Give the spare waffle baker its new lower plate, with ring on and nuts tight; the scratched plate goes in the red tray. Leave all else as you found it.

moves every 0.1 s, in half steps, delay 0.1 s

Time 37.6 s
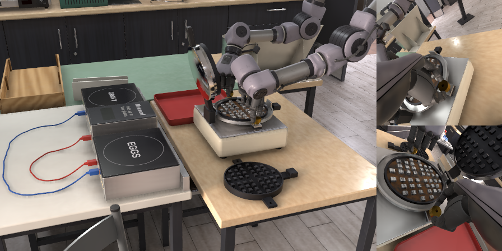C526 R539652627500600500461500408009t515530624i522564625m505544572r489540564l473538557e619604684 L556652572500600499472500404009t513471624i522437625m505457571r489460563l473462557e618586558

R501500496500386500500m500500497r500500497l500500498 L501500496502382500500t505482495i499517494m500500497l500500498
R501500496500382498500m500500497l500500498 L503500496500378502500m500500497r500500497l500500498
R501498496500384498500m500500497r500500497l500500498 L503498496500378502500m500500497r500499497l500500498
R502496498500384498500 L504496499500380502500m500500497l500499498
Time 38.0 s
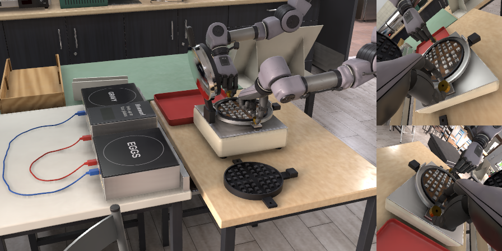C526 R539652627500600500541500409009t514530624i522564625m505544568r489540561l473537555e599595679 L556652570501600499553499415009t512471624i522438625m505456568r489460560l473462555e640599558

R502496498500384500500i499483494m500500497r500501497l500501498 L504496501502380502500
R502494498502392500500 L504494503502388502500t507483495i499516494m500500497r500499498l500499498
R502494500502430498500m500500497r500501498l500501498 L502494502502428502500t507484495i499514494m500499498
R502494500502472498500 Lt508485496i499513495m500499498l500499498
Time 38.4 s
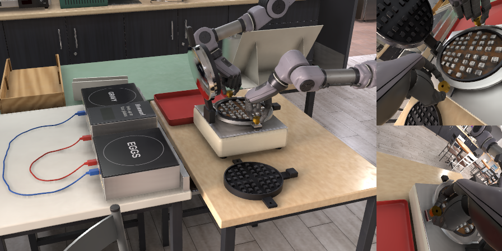C526 R539652626499600499593500463009t514530624i522564625m505544565r488541558l473538553e581580668 L556652570501600500598499479009t511471624i522438625m505456564r488458557l473461552e658605566

Rm500501498r500501498l500501499 L499494504500494502500t507486496m500499499r500499499
R500496500 Lt507484495i499514495l500499499
Lt506483495i499516494l500499500
Rt504517495i499485495r500501500l500501499 Lt506482495
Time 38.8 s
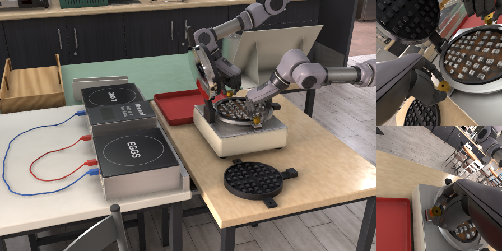C526 R539652626500600500595500468009t513530624i522564625m505545563r488542556l472539552e579576666 L557652569500600500599500485010t513471624i522437625m505455563r488457556l472460551e660606568

Rt503513496i499489496 L497496505t505487496i499513495
R498498500t501504499i500496499 L497498505t502495499i500504499
R498502500500508500500t499500500i500501500r500499500l500499501 L497500505502508500500t500501500i500499500
R496502499500548500500 L497502505500548498500
R496502501500588500500t500499500 L497502505500592498500t501500500i500499500
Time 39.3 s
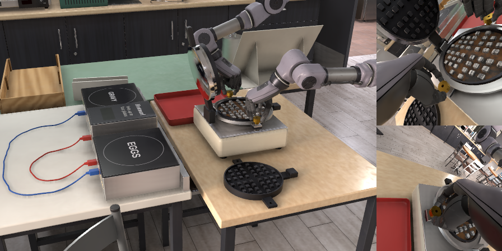C526 R539652626500600500594500466011t514529624i522565625m505545563r488543556l472540551e578576666 L556652570500600500599500483012t512473624i522437625m505455563r488457556l472460551e660606568

R497502504500608500500i500500499 L497500504500612500500t501500500i500499500
R499502506500616500500t501497500i500502500 L497500504502618500500t500502500i500498500
R499502506500616500500t500497500 L497500504502618500500t500502500
R499502506500616500500t500498500 L497498504502620500500
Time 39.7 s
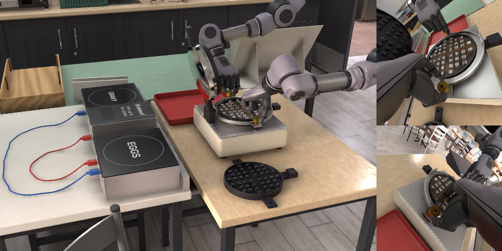C526 R538652626500600500550500414013t513528624i522566625m505545563r488542556l472539552e593591676 L556652571500600499562499422014t513474624i522435625m505455563r488457556l472460551e647602559

R499500504500614502500t501498500m500499504r500499504l500499503 L497498504500618500500t501501500m500501503r500501502l500501502
R501502504500616502500t502503500i500499500m500499511r500498510l500498508 L499498504500618498500t502498500i500501500m500501511r500503510l501503509
R501500504498614502500t502505500i500496500m500499511 L501498504500618498500t502494500i500504500m500501511
R502500502498610502500 L501496504500614498500
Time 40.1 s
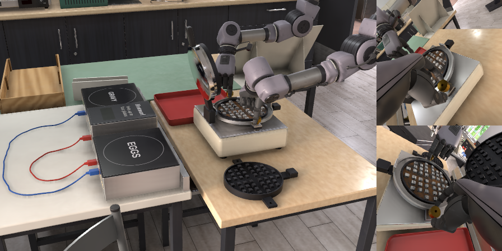C526 R538652627501600501471501404015t514525624i522568625m505544567r489541560l473538555e614602683 L556652571499600500484500401015t514475624i522434625m505456566r488459559l473461554e625591558

R502498500500568502500t501501500i500498500r500500502 L502498502498570498500t501499500i500501500
R502500498500520502500t502506499i500496499m500500499 L502498498496520497500t501496499i500505498m500500499l500499499
R498502498500458502500t502514496i499489496m500500497r500500498l500500498 L501500494496458497500t501488496i499513495m500500497r500500497l500500497
R498502498502412500500t502519495i499486495r500500497 L499500496498410500500t502485495i499515494
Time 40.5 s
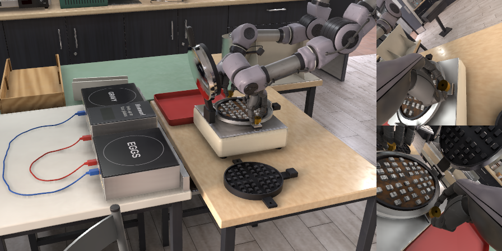C526 R539652627500600500429500430012t514527625i522564625m505544574r489540566l473537560e625605682 L556652572500600500437500423011t515472624i522435626m505456574r489460566l473463560e612581560

R499500496500392500500t502515496i499488496m500500497l500500497 L497500495500386500500t502488496i499512496m500500497r500500497l500500497
R499500496500384500500t502516495i499487495m500500497r500500497l500500497 L499500496500380500500t503486496i499514495m500500497r500500497
R499500496500384500500t503518494i499485494m500500497r500500497 L499500496500380500500t504484496i499515495m500500497r500500497l500500498
R499500496500382500500t503519494i499484494m500500497l500500498 L501500496500378502500t504483495i499516494m500500497l500500498
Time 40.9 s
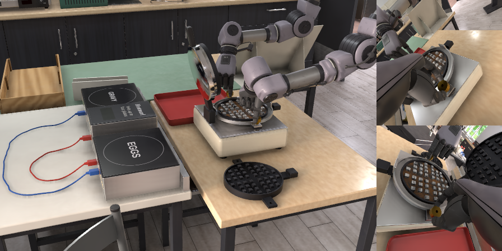C526 R539652627500600501490501400010t514529624i522563625m505544570r489540563l473537557e610601683 L556652571501600499503499400009t513470623i522437625m505456570r489460562l473462556e629593557

R499500496500384498500m500500497r500500497l500500498 L501500496500378502500t504482495i499517495m500500497r500499497l500500498
R501500496500386498500m500500497l500501498 L502500498502380502500m500500497l500499498
R500498498500386500500 L502500500502382502500
R502498498500390500500t502514496i499488496m500500498r500501499l500500499 L502500500500388502500t504486496i499512496m500500498r500500499l500500499
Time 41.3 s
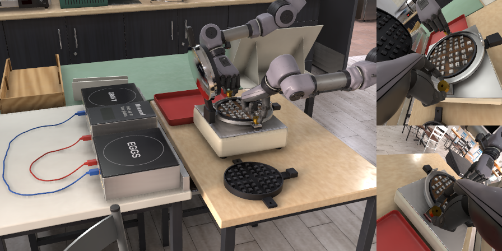C526 R539652626500600500566500425009t514529624i522563625m505544566r489540559l473537554e589588674 L556652570501600500577499436009t513471624i522437625m505456566r488459559l473462554e651603561

R500498498502430498500t501505499i500496499m500500501r500501500l500499500 L500498500500430502500t502495499i500504499m500500501r500501500
R500498498502478498500t500499500i500499500r500500501l500499501 L500498502500478502500t501500500i500499500r500500501l500501501
R498500500502540500500i500500499 L497500504500540500500t501500500r500500501
R498502502500588500500t499499500i500500499 L497502504500588500500t501500500i500498500l500500501
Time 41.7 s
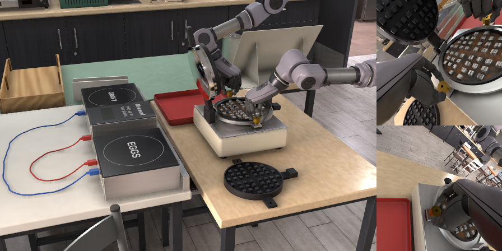C526 R539652626500600500594500466011t515529624i522565625m505544566r488541559l473537554e578576666 L556652570500600500598500482011t511472624i522437625m505456566r489460558l473462553e659606567

R497502504500610500500t500499500 L496500501500614500500i500498500
R497500504500614500500t500498500i500501500 L496498501502620500500t501500500i500498500
R497500504500616500500 L495498503502620500500t500500499
R499502506500618500500 L497498504502620500500
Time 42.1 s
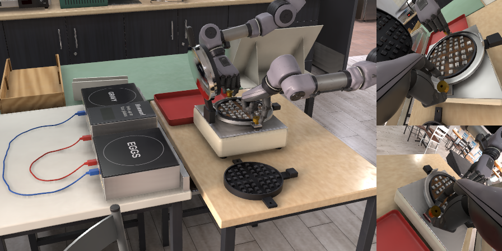C526 R538652626500600501551501414013t513527624i522566624m505544567r489540559l473537554e593591676 L556652570501600499563499422013t513474624i522434625m505456566r489460559l473462554e646601559

R501502506498616502500t501499500m500500502r500500502l500500501 L501500506500618500500t500501500m500500501r500500501l500500501
R501502504498616502500t501502500i500502501m500500508r500500507l500500505 L499498504500620498500t502499501m500500508r500500507l500500506
R501500504500616502500t501504500i500499501 L501498504500620498500t502497501i499503500
R502500502500610502500m500500505 L502496502500612498500t502496500i500499500l500500504
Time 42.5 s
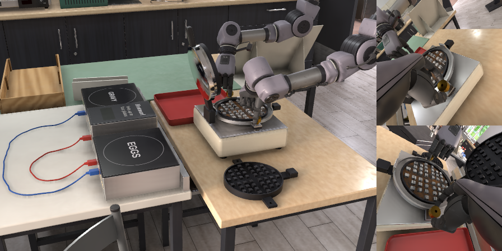C526 R538652627500600500472501404014t514526624i522567625m505544569r489540562l473537556e614602684 L556652571499600500483500401014t513474624i522434625m505457568r489460560l473462555e624591558

R502500500500570502500t501500500i500496500 L504498503498572498500t501496499i500504499m500500501
R500500500500518502500t501501500i500499500 L502498500498520498500t501490497i499510497m500500498r500500498l500500498
R498500498500460500500t502507498i500495498m500500499r500500499 L500500498498458498500t502483494i499517494m500500497r500500497
R501502496500414500500t502516496i499488496m500500497r500500497l500500498 L499500496498410500500t502484495i499515495m500500497l500500497
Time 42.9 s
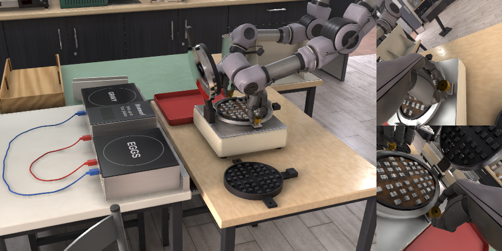C526 R538652628500600500429500429013t514527624i522565625m505544574r489540566l473537559e625605682 L556652572500600501437500423011t515472624i522436625m505457573r489460565l473462559e612581560

R499502496500390500500t503521494i499483494 L499500496498386500500t503484495i499515495m500500497r500500497
R499500496500386500500t502520494m500500497r500500497l500500497 L499500496500382500500t505483495i499516494m500500497r500500497l500500498
R499500496500384500500m500500497r500500497 L501500496502380500500m500500497l500500498
R499500496500382500500m500500497l500500498 L501500496500378500500m500500497r500500497l500500498
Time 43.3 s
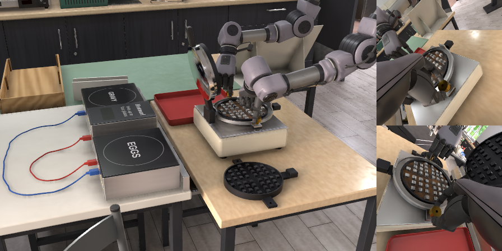C526 R539652627500600501490501400009t514529624i522563624m505544571r489540563l473537557e610601683 L556652571501600499502499400009t512470623i522437625m505456570r489459561l473462556e629593557

R501498496500384498500m500500497r500500497l500500498 L502498498500380502500i499515495m500500497l500500498
R500496498500386498500m500500497r500500497l500500498 L502498498500380502500
R500496498500386498500 L504496501502382502500m500500497r500499498l500499498
R502494498500392500500t502518494i499484494m500500497r500501497l500501498 L502494502502388502500
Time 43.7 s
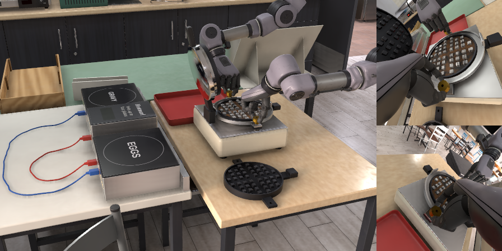C526 R539652626500600500567500425009t514530624i522563625m505544567r489540560l473537555e589588674 L556652570501600499577499437009t512471624i522437625m505456566r488459558l473462554e651603561

R502494498502428500500 L502494502500426502500
L499494504500470502500t507482494m500499498r500499499l500499499
R498494500502494498500m500501498r500501499l500501499 L497496504500494502500
hold
